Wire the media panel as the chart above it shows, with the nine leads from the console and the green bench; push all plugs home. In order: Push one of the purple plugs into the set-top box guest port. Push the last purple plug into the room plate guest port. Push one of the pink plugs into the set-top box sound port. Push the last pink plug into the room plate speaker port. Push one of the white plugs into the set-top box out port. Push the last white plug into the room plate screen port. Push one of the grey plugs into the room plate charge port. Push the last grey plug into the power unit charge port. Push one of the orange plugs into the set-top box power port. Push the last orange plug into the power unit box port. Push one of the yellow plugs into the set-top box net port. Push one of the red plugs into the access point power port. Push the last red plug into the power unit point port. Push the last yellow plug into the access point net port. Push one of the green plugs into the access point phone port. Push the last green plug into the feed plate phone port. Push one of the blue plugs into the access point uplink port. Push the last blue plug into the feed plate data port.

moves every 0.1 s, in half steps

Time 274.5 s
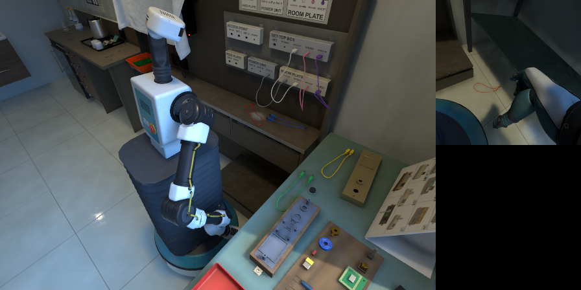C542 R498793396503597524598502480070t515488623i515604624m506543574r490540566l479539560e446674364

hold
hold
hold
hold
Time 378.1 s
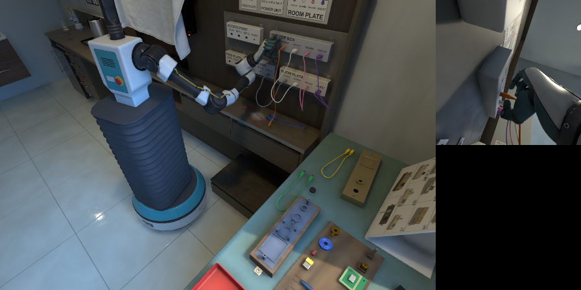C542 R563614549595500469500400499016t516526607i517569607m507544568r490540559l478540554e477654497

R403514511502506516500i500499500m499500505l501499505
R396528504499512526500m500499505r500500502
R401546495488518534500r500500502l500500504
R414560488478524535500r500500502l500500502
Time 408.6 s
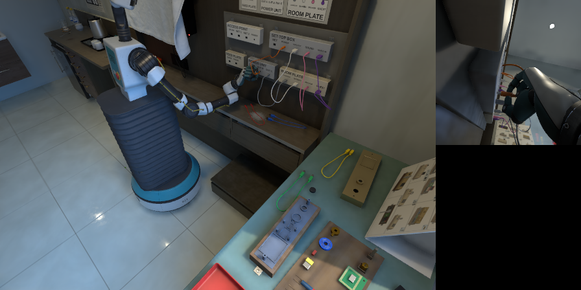C542 R542656569594491466486402486000t517535605i519554608m507545563r490543556l478542551e438689539

R502496504
R501496506
R501496506
hold
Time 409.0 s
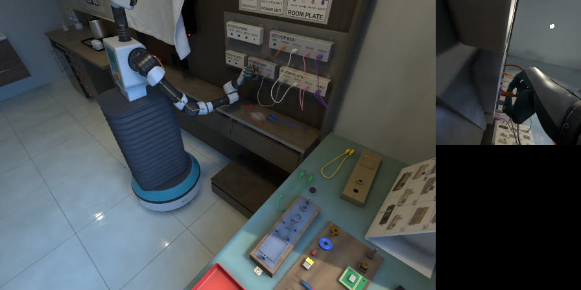C542 R543656569594491466486402486000t516535605i519554608m507545563r490543556l478542551e438688540

hold
R500498502500502500500
hold
hold
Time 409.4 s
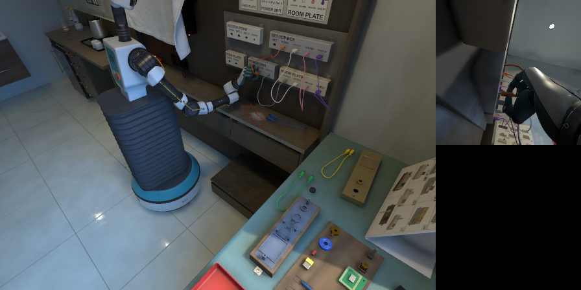C542 R543656569594491466486402486000t516536605i519554608m507545563r490543556l478542551e438688540

R503498506t504518490i504482488
R507500509t504519490
R512502513
R512502515
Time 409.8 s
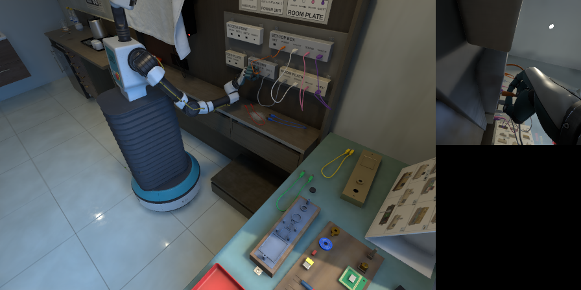C542 R544656570593491465485402486000t515537605i519555608m507545563r490543556l478542551e439687541

R510502513t505518490i504481487
hold
hold
R510498513
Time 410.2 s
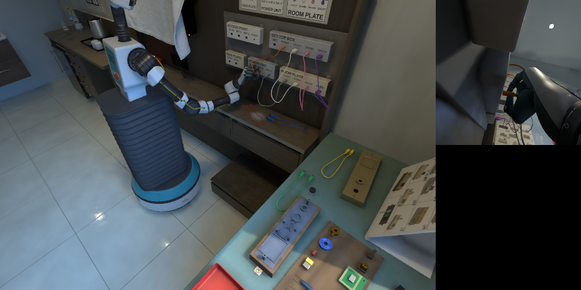C542 R544656570593491465485402486000t514538604i519555608m507545563r490543556l478542551e440687542

R512496515
R510496517
R504498514
R502502514
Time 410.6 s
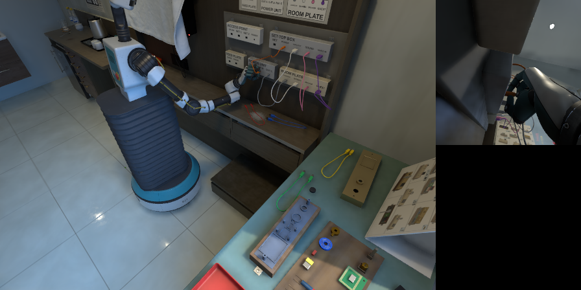C542 R545656571593491466486402486000t513538603i519555608m507545563r490543556l478542551e440687543

R502506514
R505508511
R509508509
R513504507
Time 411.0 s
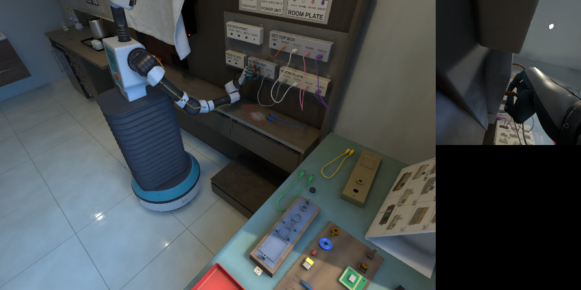C542 R545656571593491466485402486000t514539603i519556609m507545563r490543556l478542551e441687543

R513500505
R509496507t506515493i505479484
R505492509
R501494512
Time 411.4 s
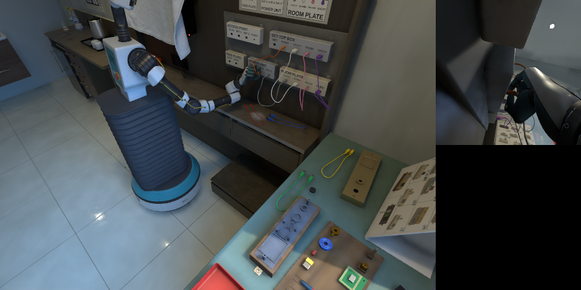C542 R546657571593491465486402486000t514540602i519554609m507545562r490543556l478542551e441686543

R499498512
hold
hold
R499496506t505513495i504483487m500499502r500500501
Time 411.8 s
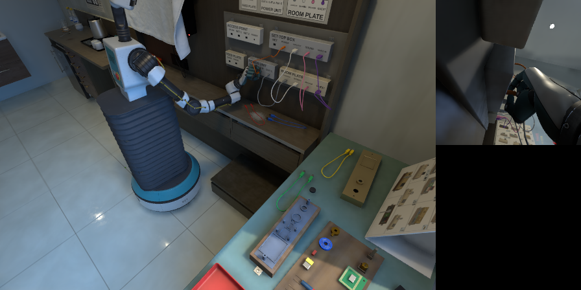C542 R546657571593491465486402486000t514540602i519554609m507545562r490543556l478542551e441686543

R496496500t504502500i501495493m500500502r500498503l500500502
R496496500500500500500t503489504i499510498m500497508r500499505l501497505
Rt502486504i498515498m499499511r500499505l501497507
R485498506t502487502i499514499m499499511r500499505
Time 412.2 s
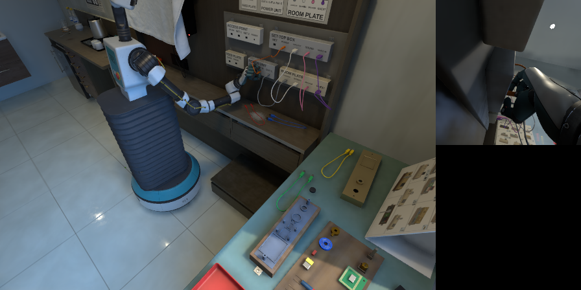C542 R546657571594491466486402486006t517531606i518563607m507543569r490541561l478539556e441687543

R472500505t500492501i499508500m499501507r500500503l500500504
R459502511494498497500t500497500i500502500r500500502
R447502514487496491500m500501500r500500502
R439502515474492483500i500499500m500500499l501500500
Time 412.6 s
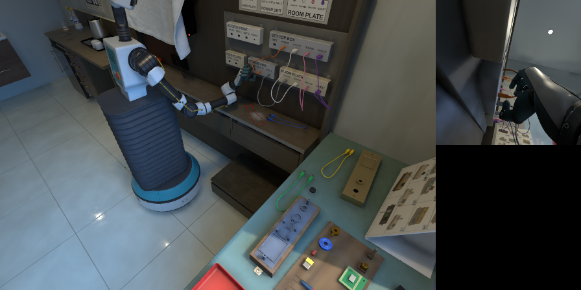C542 R537657574594486468483402492018t517524606i517570607m506544575r490541565l478539560e436690541

R435500511461488476500
R426502506453484473500r500499501
R414504502452482471500
R400500491461480472500
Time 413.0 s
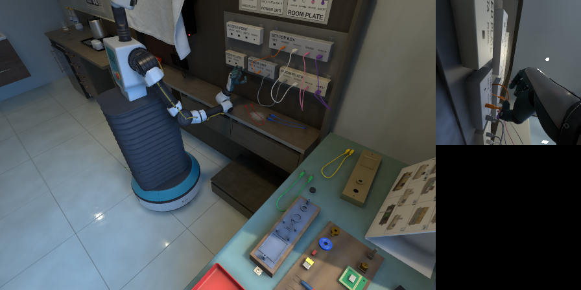C542 R521658575591462486464409519017t517524606i517569607m506543574r490540566l479539560e429692525

R391492476471480473500
R391476458490484479500
R399462441506490485500
R411450426523498493500
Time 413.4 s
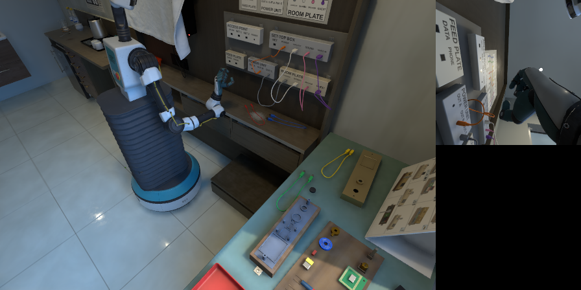C542 R502654568587451497452415521017t517524606i517569607m506543574r490540566l479539560e419690505

R424442412534504498500
R433440405538508502500
R439442404539510504500
R446448418532512502500
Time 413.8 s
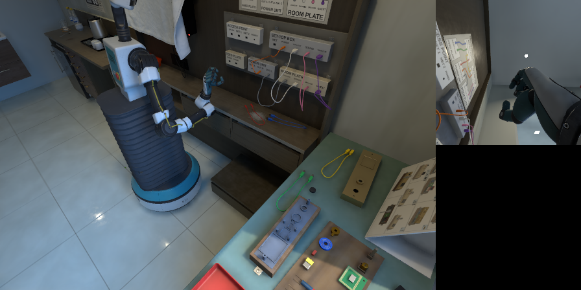C542 R487642547587456481455411499017t517524606i517569607m506543574r490540566l479539559e413684491

R455458439522512499500
R472474465512508499500
R488488487
hold
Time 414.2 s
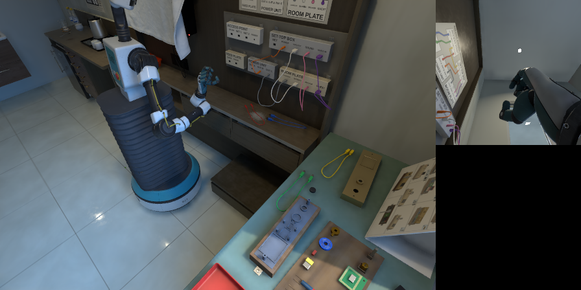C542 R482638540587457474454411495017t517524606i517569607m506543574r490540566l479539559e412680485

hold
hold
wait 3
R500498504
hold
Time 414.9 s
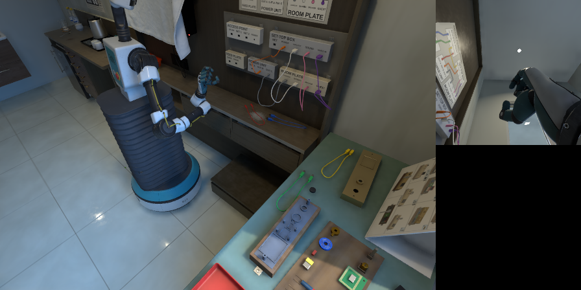C542 R482638540586457473454411495017t517524606i517569607m506543574r490540566l479539559e412680485

hold
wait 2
Rt501498504i499504506
Rt501489514i498515515
Rt502476517i498527516
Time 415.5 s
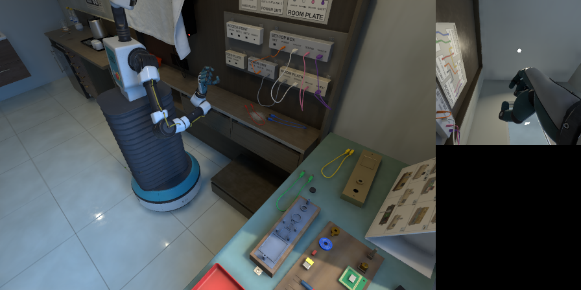C542 R482638540586457473454411495024t518521612i516576616m506543574r490540566l479539559e412680485

Rt501469512i500529509
Rt498477503
Rt497488499i501508499
Rt497495499
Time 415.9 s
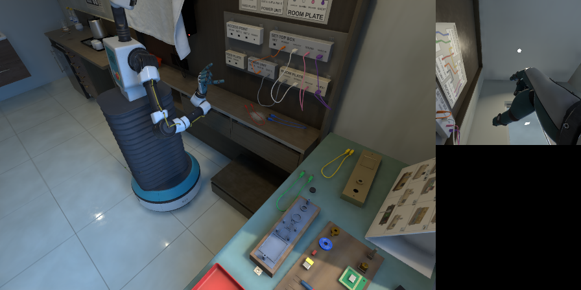C542 R482638540586457473454411495069t517490624i516605624m506543574r490540566l479539559e412680485

hold
hold
B499497500
B497490500
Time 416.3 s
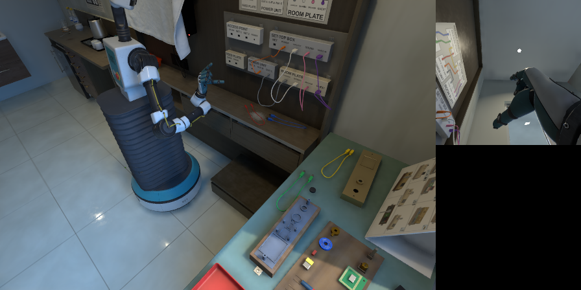C542 R482637540586457473454411495072t515488623i516606624m506543574r490540566l479539559e412680485

B494483500
B492477500
B491472500
B489467500
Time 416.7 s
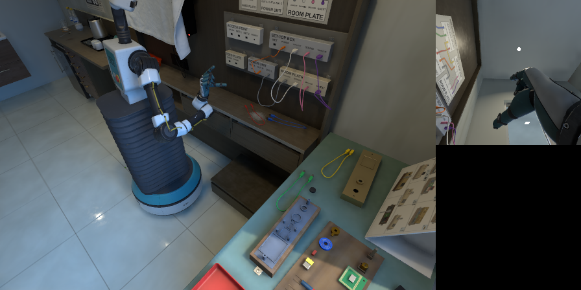C542 R486638530586457473454411494072t515488623i516606624m506543574r490540566l479539559e416680475

R496496502 B488463501
B487460501
B486459500
B486458500
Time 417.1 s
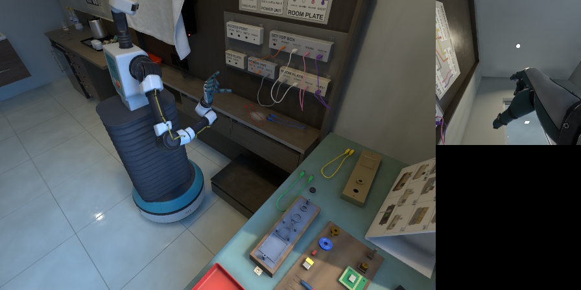C542 R491638513586457474454411494072t515488623i516606624m506543574r490540566l479539559e421680458

B486458501
B486459501
B487462500
B489467500
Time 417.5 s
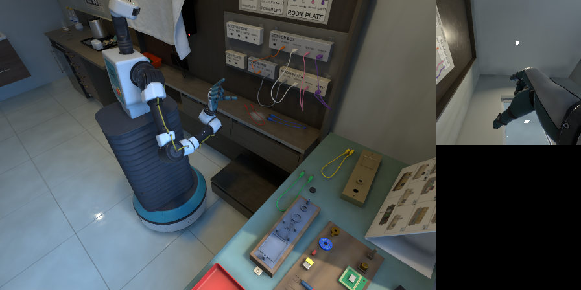C542 R497638495586457474454411494072t515488623i516606624m506543574r490540566l479539559e427680441

B491471500
B492477500
B494483501
B497490501
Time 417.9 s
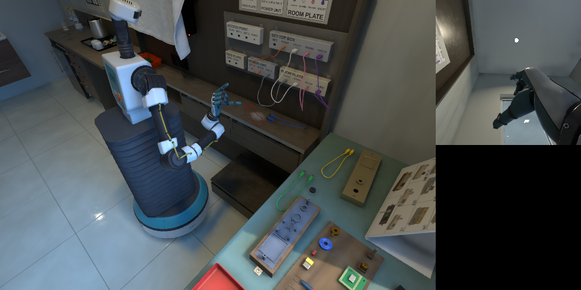C542 R501638485586457474454411494072t515488623i516606624m506543574r490540566l479539559e431680431

B499495500
B500494500
B500487500
R504500498502500500500 B500478500
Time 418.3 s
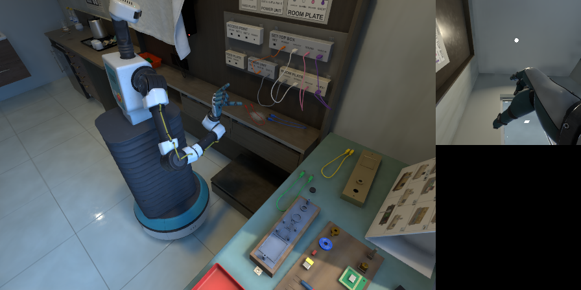C542 R502637483586457474454411495072t515488623i516606624m506543574r490540566l479539559e433680427

B501469500
B501461500
B501456500
B501453501
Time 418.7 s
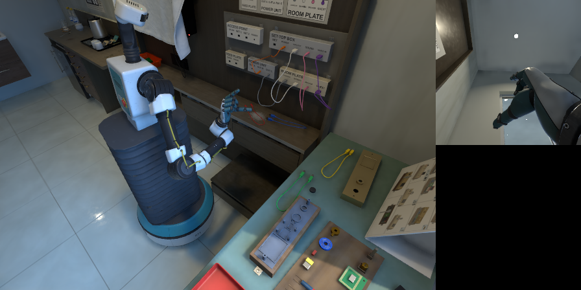C542 R513638470586457473454411494072t515488623i516606624m506543574r490540566l479539559e443680415

B501452501
B500452500
B500455500
R496496502 B501459501
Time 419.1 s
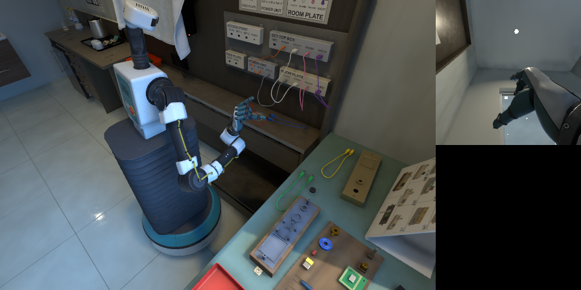C542 R524638455586457474454411494072t515488623i516606624m506543574r490540566l479539559e456680399

B501464501
B500471500
B500480500
B500489500
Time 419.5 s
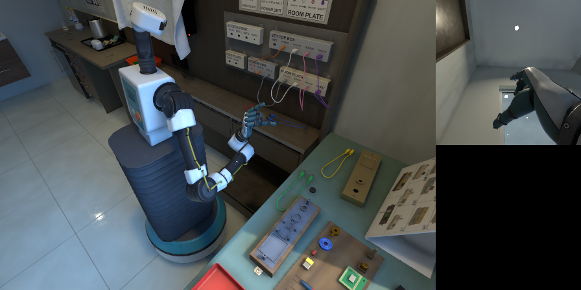C542 R534638443586457474454411493072t515488623i516606624m506543574r490540566l479539559e464681389

hold
hold
hold
hold
